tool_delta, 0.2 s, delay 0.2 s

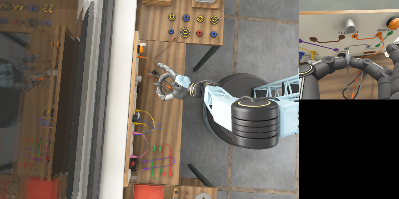R 54 1254 189, -81 54 22, 25 -1 97, 4, tips 0 -17 158, 30 92 177, 0 10 161, -30 92 178. Base. Camera 1467, 1 100 9, 100 -1 0

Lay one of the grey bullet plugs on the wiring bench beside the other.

R520501485503501500496t500509494i500502499m500484490r500502499 B500500500
